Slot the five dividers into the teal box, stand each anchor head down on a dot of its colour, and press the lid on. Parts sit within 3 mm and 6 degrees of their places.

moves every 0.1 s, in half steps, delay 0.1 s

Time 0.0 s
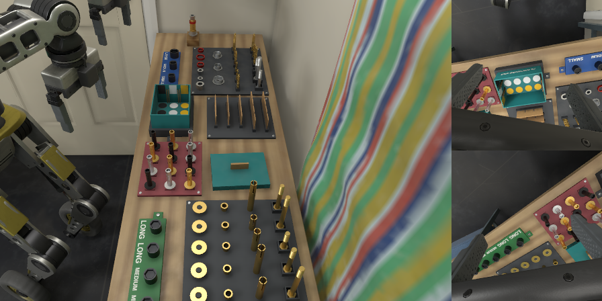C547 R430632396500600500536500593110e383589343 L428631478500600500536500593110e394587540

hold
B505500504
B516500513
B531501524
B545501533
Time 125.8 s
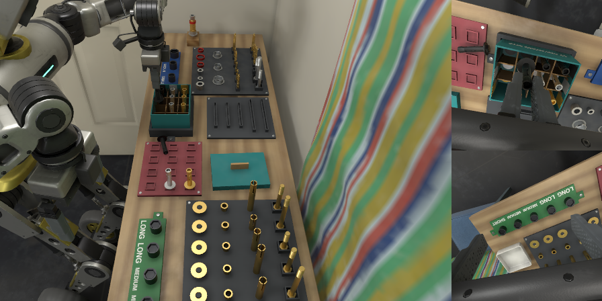C547 R446632335500600500516500599110e392607297 L456663463500600500496500600013e445626533

L500534500
L500540500
L500542500
L500544500
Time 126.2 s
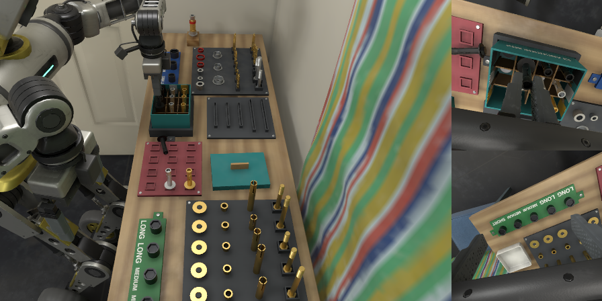C547 R446632335500600500516500599110e392607297 L456671464501600500495500600013e444629534

L500542500e496510501
L500536500e495506503
L500528500
L500520500
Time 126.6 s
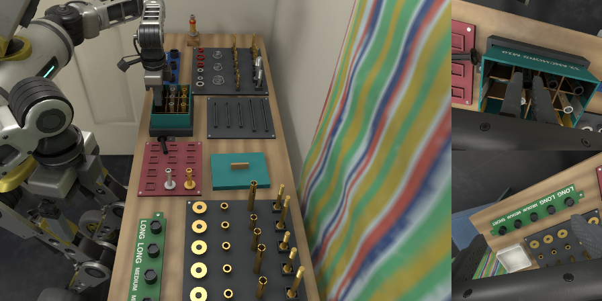C547 R446632335500600500516500599110e392607297 L456680463501600500495500600013e443632534

L500514500500500500510
L500506500500500500505
L500502500
hold
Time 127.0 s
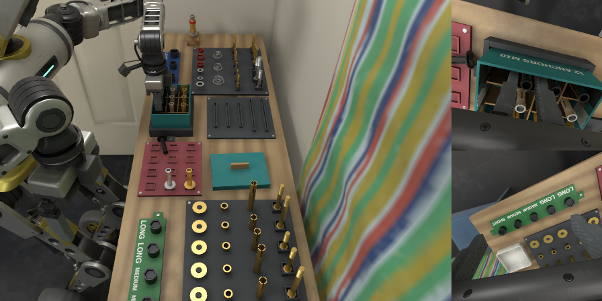C547 R446632335500600500516500599110e392607297 L456682464501600500495500600018e443632534

hold
hold
hold
hold
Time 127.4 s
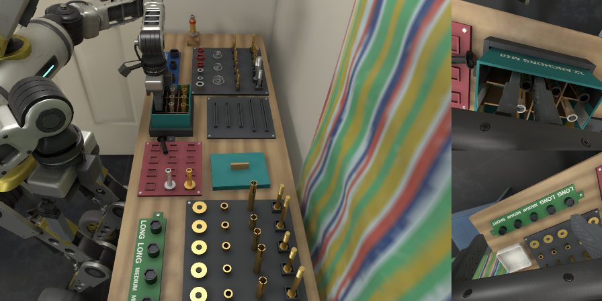C547 R446632335500600500516500599110e392607297 L456682464501600500495500600018e443633534

hold
hold
L501476496
L502456488500500500503
L511458455
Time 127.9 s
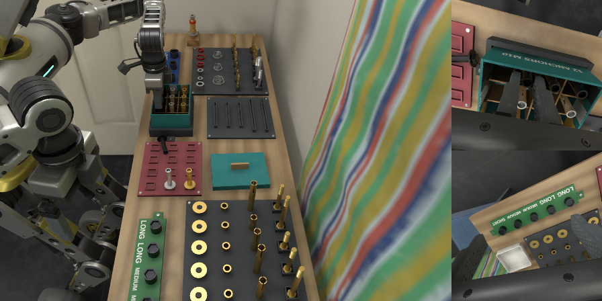C547 R446632335500600500516500599110e392607297 L456677462501600500495500600021e445631533

L518472422
L523484402
L523490398500500500504
L523492398e556490397
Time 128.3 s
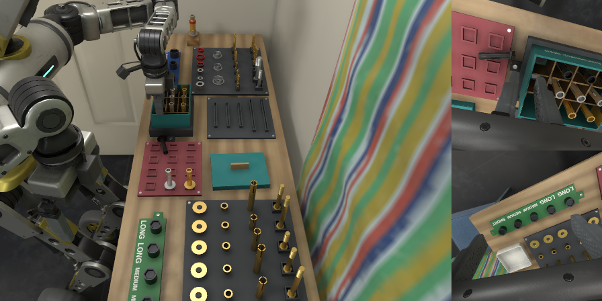C547 R446632335500600500516500599110e392607297 L460673443500600500495500600025e460631513

L523492398500500500503
L523490398
L523490398
L523492398
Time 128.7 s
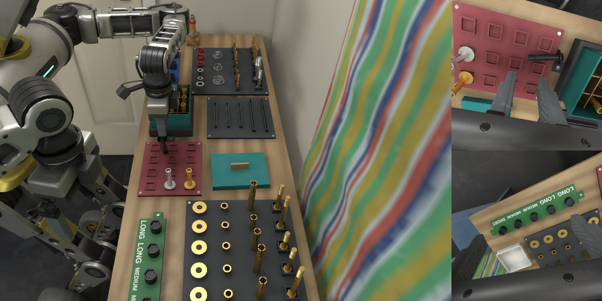C547 R446632335500600500516500599110e392607297 L465671420500600501495499600028e469628490

L523494400498500500504
L522500408
L518506422
L511520453
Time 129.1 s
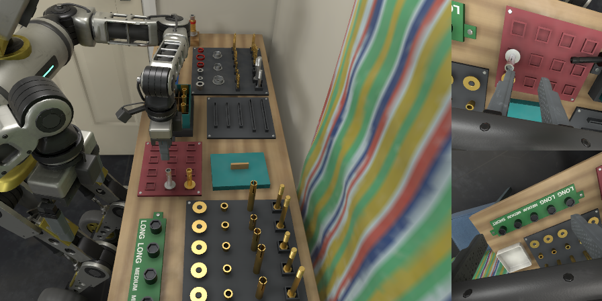C547 R446632335500600500516500599110e392607297 L469671400499600501495499600032e469627471

L507528483
L504522499
hold
hold
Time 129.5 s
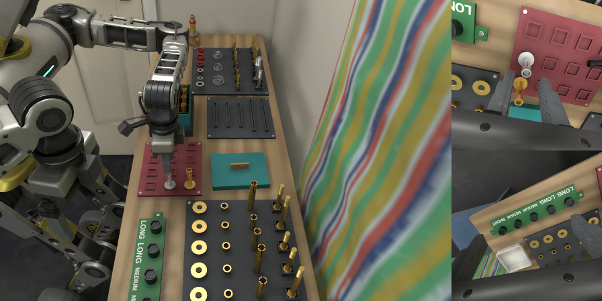C547 R446632335500600500516500599110e392607297 L470675398500600500495500600032e469629469

hold
L498518500498502500494
L498534500
L498536500
L500528500500500498500
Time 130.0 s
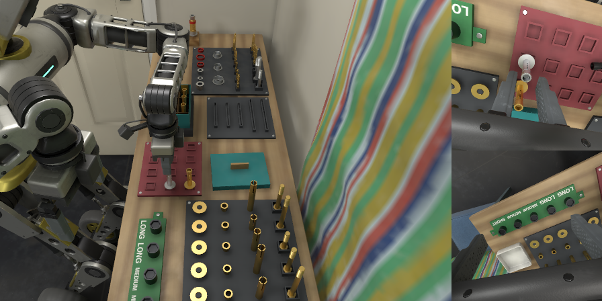C547 R446632335500600500516500599110e392607297 L470679398500600499496501600026e469632470

L500516500
L500506500
hold
L500500500500500500482
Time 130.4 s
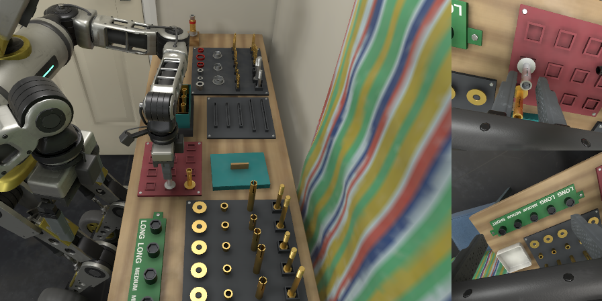C547 R446632335500600500516500599110e392607297 L470683398501600500496501600026e469633470

hold
hold
hold
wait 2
L500478500
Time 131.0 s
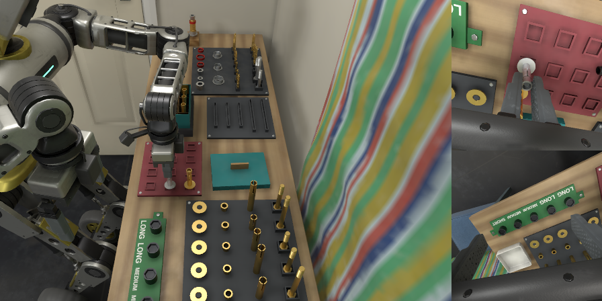C547 R446632335500600500516500599110e392607297 L470683398501600500496500600013e469633470

L499458506
L498450530
L495450558498500502500
L494458580
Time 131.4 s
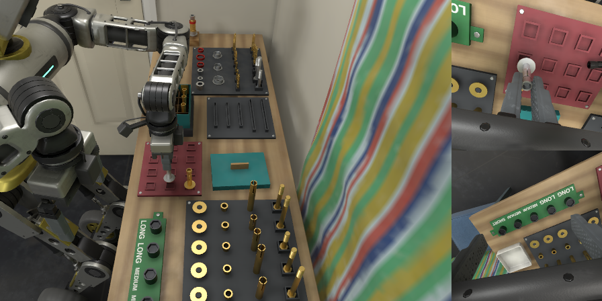C547 R446632335500600500516500599110e392607297 L470674402501600499496501600013e470628476

L492468592498500500500
L492472596498500500500
L490472596498500502500
L492472596
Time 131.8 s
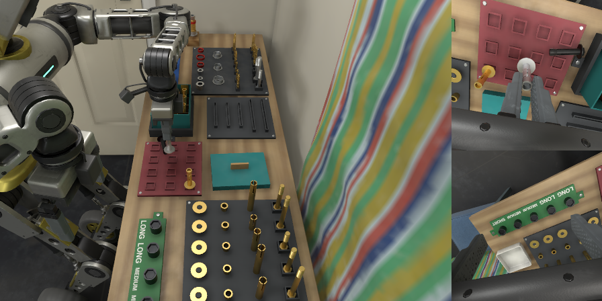C547 R446632335500600500516500599110e392607297 L468667422501600497496504600013e467626497

L492472596498500500500
L492472596498500500500
L492474594
L494482584498500502500
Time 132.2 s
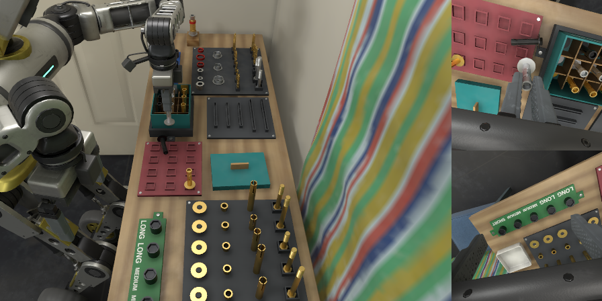C547 R446632335500600500516500599110e392607297 L466660443501600495496506600013e458625518

L493494572
L495512544
L500524514
L502520500
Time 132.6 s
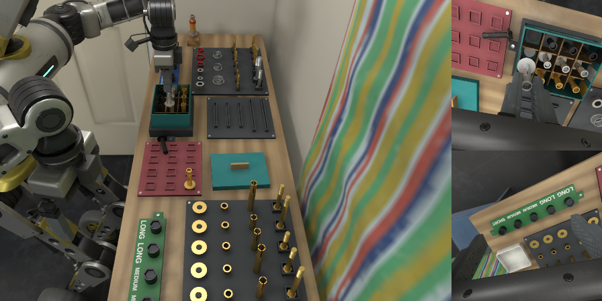C547 R446632335500600500516500599110e392607297 L465661456501600493496507600013e451627527

L500508500
hold
hold
hold
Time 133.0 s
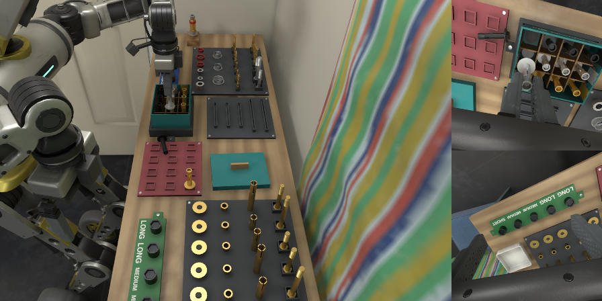C547 R446632335500600500516500599110e392607297 L465663456501600494496506600013e451627527

L500504500
L500510500502500498500
L500522498
L501532496
L500540498
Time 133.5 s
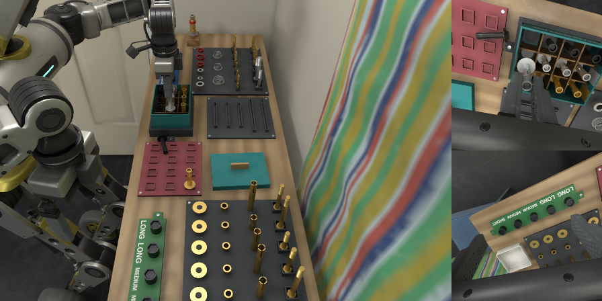C547 R446632335500600500516500599110e392607297 L465666456501600495496505600013e451629527

L500544500
L500544500
L500542500
L500536500
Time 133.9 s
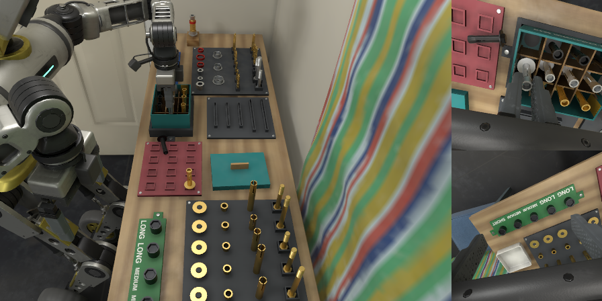C547 R446632335500600500516500599110e392607297 L465676455501600495496505600013e450633528

L500530500
L500520502
L500512500500500500510
L500506500500500500505
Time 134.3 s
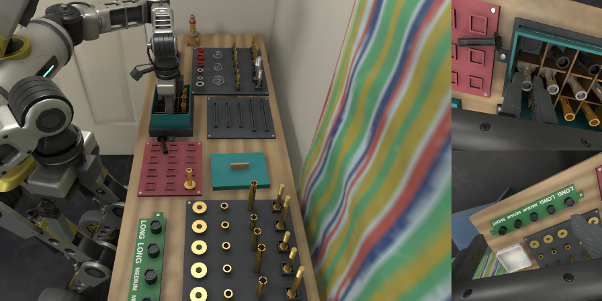C547 R446632335500600500516500599110e392607297 L465682456501600495496505600013e449636528

L500502500
hold
hold
hold
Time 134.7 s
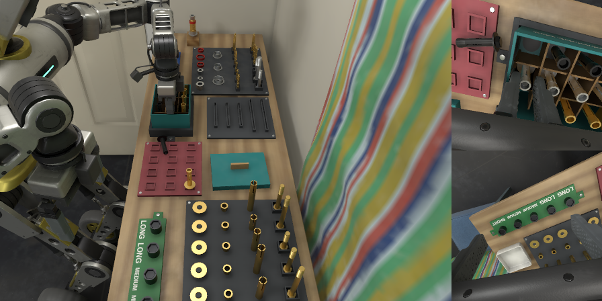C547 R446632335500600500516500599110e392607297 L465682456501600495496505600018e449636528

L500478498
L501456492e511478494
L511446469e531472468
L519448442502500500504
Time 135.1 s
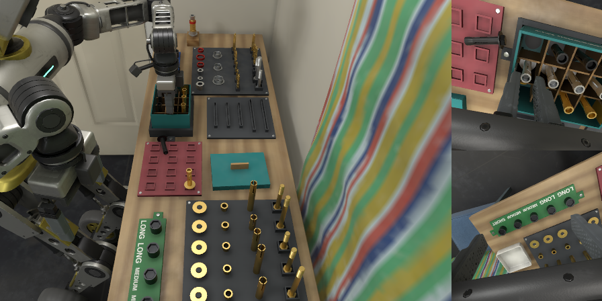C547 R446632335500600500516500599110e392607297 L466674453501600495496505600018e452632525

L526466421
L530486409502500500507
L530496405
L530496405502500500503
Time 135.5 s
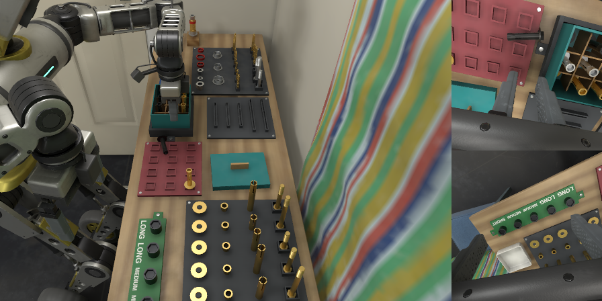C547 R446632335500600500516500599110e392607297 L472670434501600496496504600025e464630505

L528496405
L530496405502500498500
L530494405502500498500
L530498407502500500504
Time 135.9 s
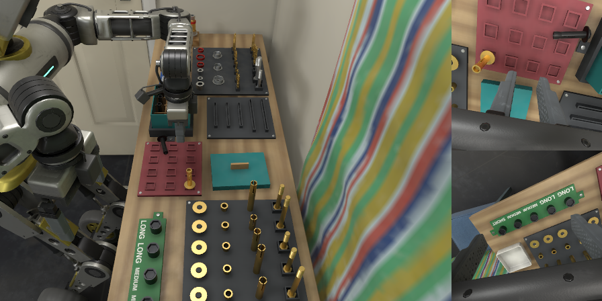C547 R446632335500600500516500599110e392607297 L479668412500600499496501600028e470628483

L526508419
L522520435500500498500
L516528464
L506530487
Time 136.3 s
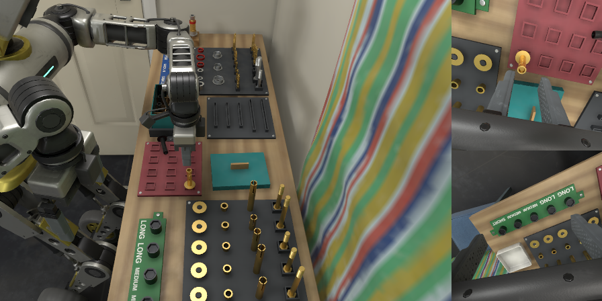C547 R446632335500600500516500599110e392607297 L483672398500600500496500600032e469628468

L502520498
L500510500
hold
hold
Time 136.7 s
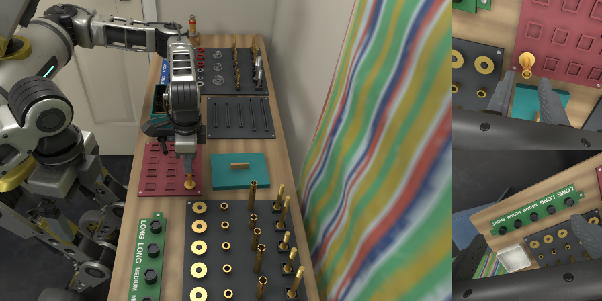C547 R446632335500600500516500599110e392607297 L483675398501600500496500600032e469629468

hold
L500516500500500500494
L500532500500500502500
L500534502
L502528502
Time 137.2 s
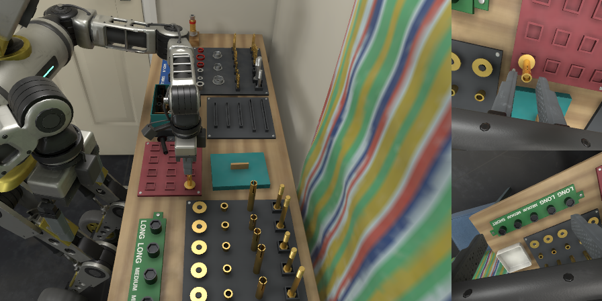C547 R446632335500600500516500599110e392607297 L483679398500600500496500600026e469632469

L500518500
hold
hold
L500498500500500500482
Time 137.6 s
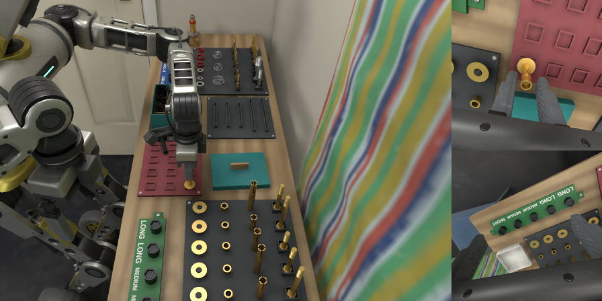C547 R446632335500600500516500599110e392607297 L483682398500600500496500600026e469633469

hold
L500500500
hold
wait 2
L500480500
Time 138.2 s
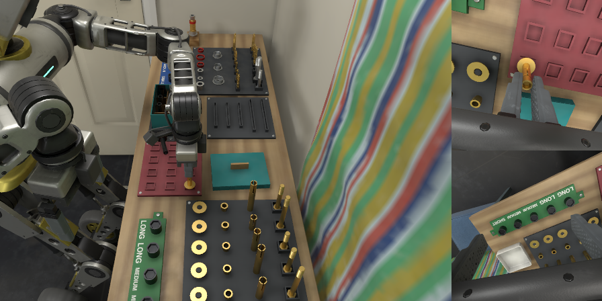C547 R446632335500600500516500599110e392607297 L483682398500600500496500600013e469633469

L499458506
L495448532
L491450559
L488458579498500500500
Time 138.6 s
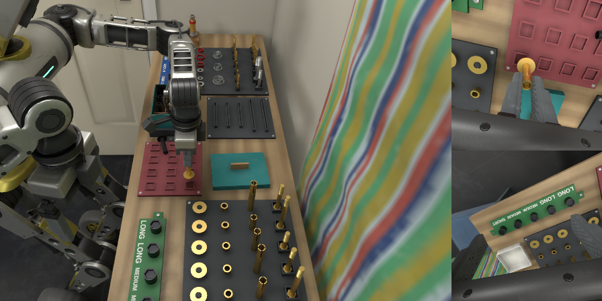C547 R446632335500600500516500599110e392607297 L482672405500600499496501600013e470628475

L487468589
L486472595498500502500
Re500500500 L486470595498500502500e482482596
L486472595498500500500e474472595
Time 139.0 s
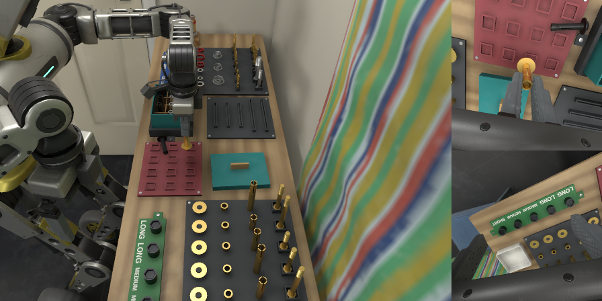C547 R446632335500600500516500599110e392607297 L479665425500600497496503600013e467626496

L484472595498500500500e465476596
L484472595498500502500
L486472593498500502500
L487482585
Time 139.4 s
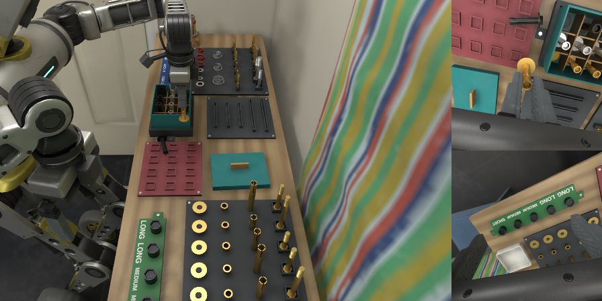C547 R446632335500600500516500599110e392607297 L476659446501600495496505600013e459623517

L489494571
L494510542500500502500
L498524516
L500520502500500500500
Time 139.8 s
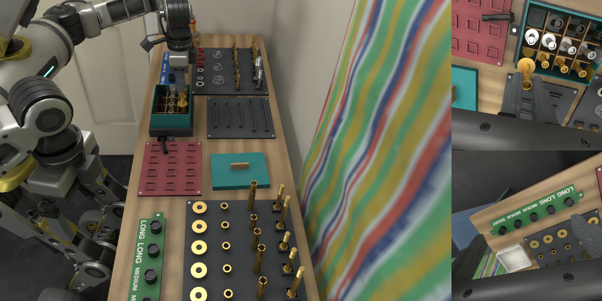C547 R446632335500600500516500599110e392607297 L474661456500600494496506600013e452624525

hold
hold
L502500500
hold
hold
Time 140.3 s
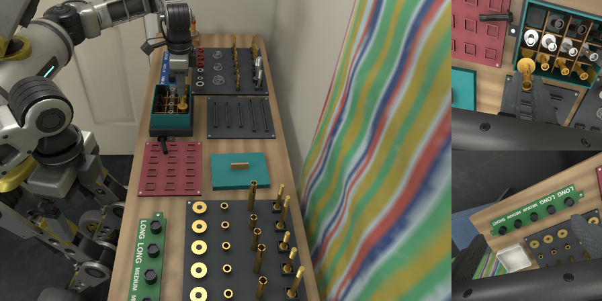C547 R446632335500600500516500599110e392607297 L474662456500600494496506600013e452625526

L500506500
L500514500
L500524498
L498534498
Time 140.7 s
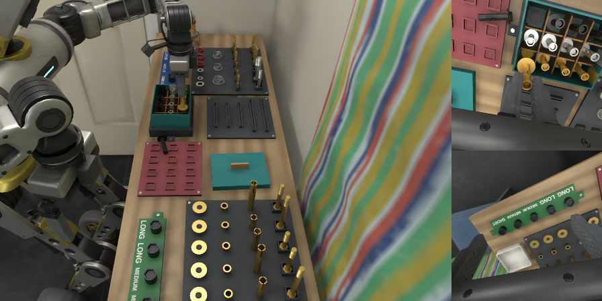C547 R446632335500600500516500599110e392607297 L475664456500600494496506600013e452626526

L498542498
L500544500
L500544500
L500542500
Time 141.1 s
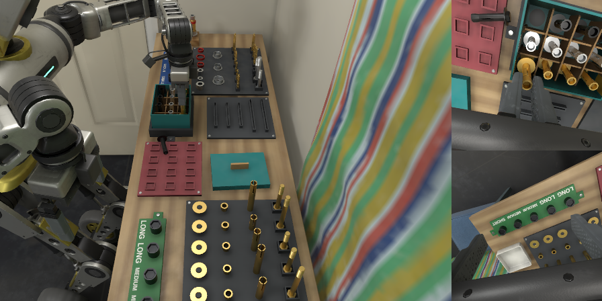C547 R446632335500600500516500599110e392607297 L474673456500600494496506600013e451630527

L500536500
L500528500
L500520500
L500514500502500500510
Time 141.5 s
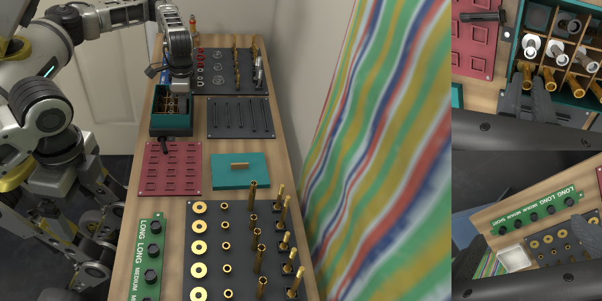C547 R446632335500600500516500599110e392607297 L474681456500600494496506600013e451633527

L500506500502500498505
hold
hold
hold
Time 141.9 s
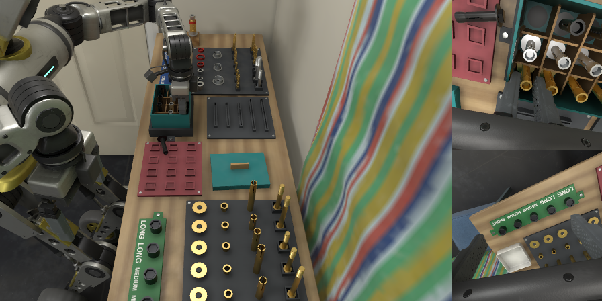C547 R446632335500600500516500599110e392607297 L474682456501600495496505600018e451633527

L500500500
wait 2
L498478498500502502500
L497458495501506504500
L496458487505516507500e519478481
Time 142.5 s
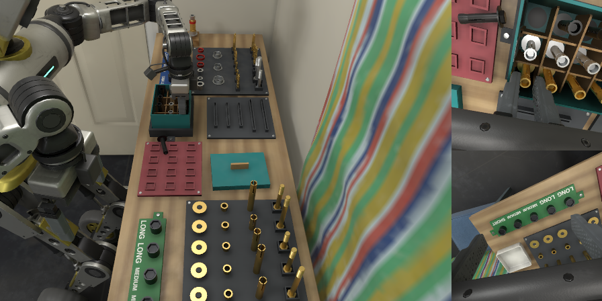C547 R446632335500600500516500599110e392607297 L474678455499600496498504600018e452632526

L491470480509526509500e527480470
L489484476510530512500
L489494476510530514500
L489498476510532514500
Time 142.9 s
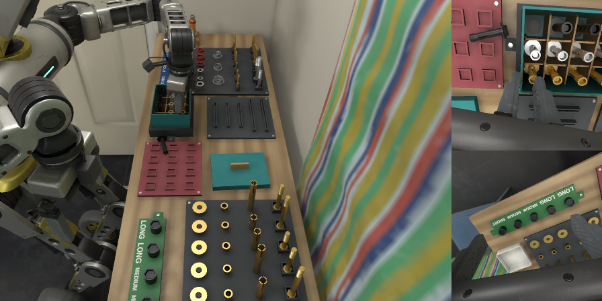C547 R446632335500600500516500599110e392607297 L472673451490599504519498598018e458629517

Re500500500 L487502478510532512500e525486457
L489504478510530512500e525476457
L489504476510530512500e521474453
L489506476510532512500e519472452
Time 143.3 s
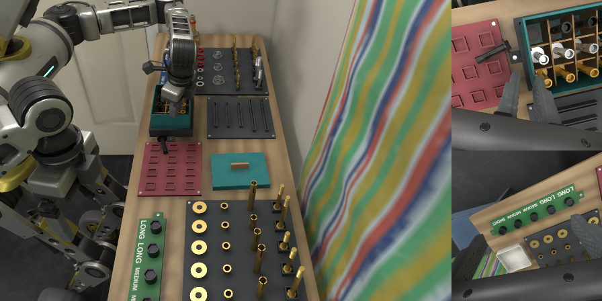C547 R446632335500600500516500599110e392607297 L469674446483597515543493590018e463625508

Re500500500 L491506478510532514500e517474452
L491504478510530514500e515474452
L491504478510530512500e514472449
L491506476510530512500e512478445
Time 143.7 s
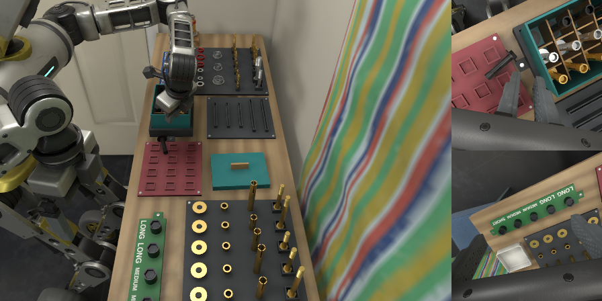C547 R446632335500600500516500599110e392607297 L467675441479594528564492577018e467619496

L491504476510532512503e510480445
L491506478510532512500e506478444
L491506478510530512500e504480446
L491504476510530514500e503488442
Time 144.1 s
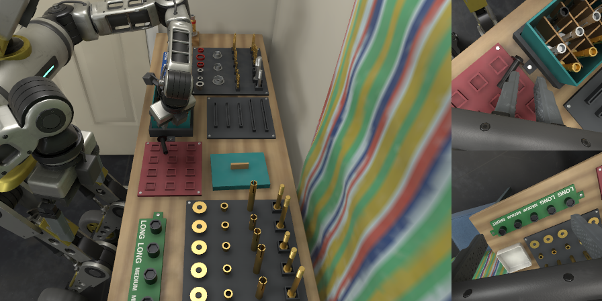C547 R446632335500600500516500599110e392607297 L465676436479589541581493558021e469614484

L493506477510530514500e500492443
L493512479510530512500e500502445
L493520479510530512500e498504445
L495534481509526509500e496502449
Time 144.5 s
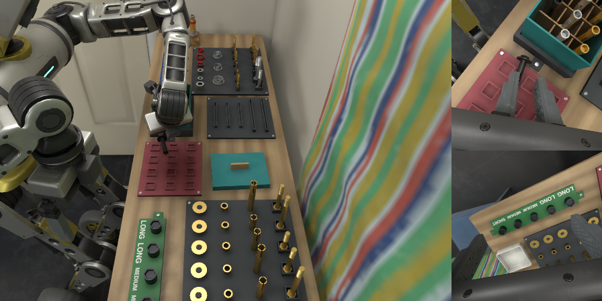C547 R446632335500600500516500599110e392607297 L464679431481583553593497538021e469614471

L496546485505518507500e497516463
L499546494501510504500e500520476
L500538500e501522490
L500522500e501512496
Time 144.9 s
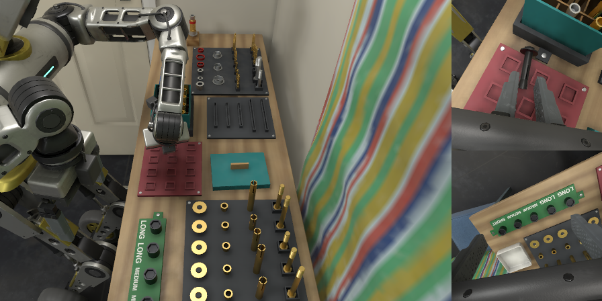C547 R446632335500600500516500599110e392607297 L463688429483581556596500529021e468618465

L500508500e500504498
Le500500498
L500500500
hold
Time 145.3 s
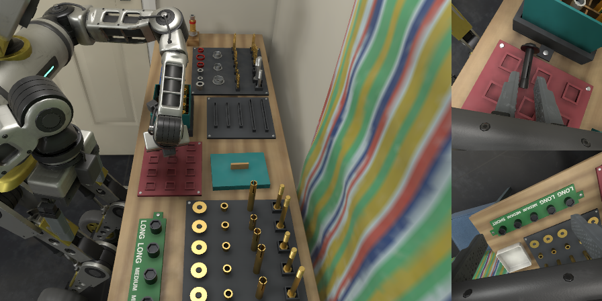C547 R446632335500600500516500599110e392607297 L463689429483581556596500529021e468618465

hold
L498514500
L498528500
L500528500
L500522500
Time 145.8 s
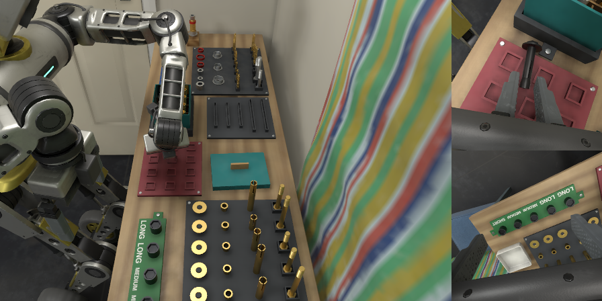C547 R446632335500600500516500599110e392607297 L463693429483581556596500529021e468621464

hold
L500504498
L500504500500500500487
hold
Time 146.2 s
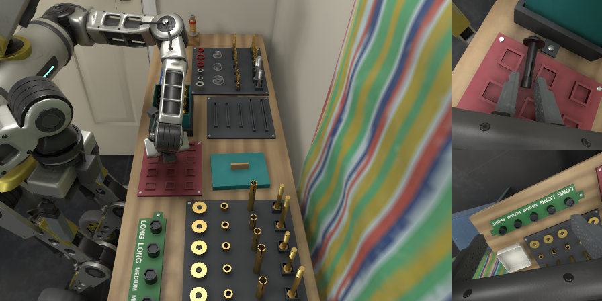C547 R446632335500600500516500599110e392607297 L463695429483581556596500529020e468622464

hold
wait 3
L502488500
L502474500500498498500
L500470500497496493500
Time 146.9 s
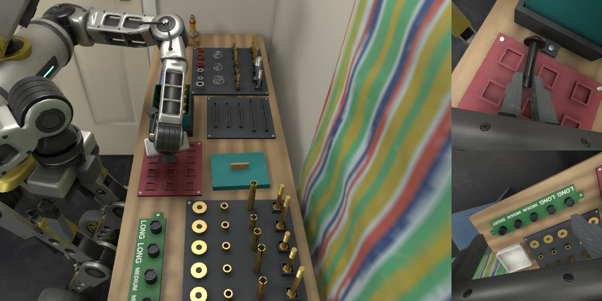C547 R446632335500600500516500599110e392607297 L463694429483581556596500529013e468620464

L498476498491492491500
L502482498486488484500
L503486496483486479500
L503488494481484477500
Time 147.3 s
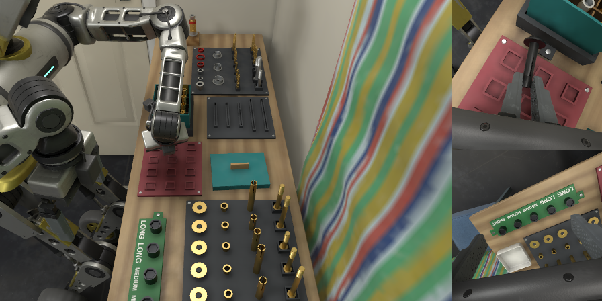C547 R446632335500600500516500599110e392607297 L463689429488587548593493536013e469615470

L505488495479482477500
L509488493479482477500
L509488491481484477500
L508488489481484477500
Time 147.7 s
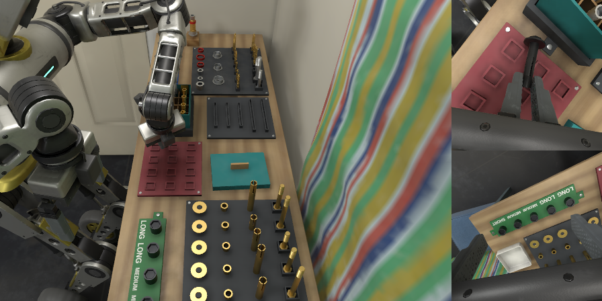C547 R446632335500600500516500599110e392607297 L465686427499594533585484550013e468610477

L510490489479484477500
L512490490479484477500
L512490488479484477500
L512488488480482475500
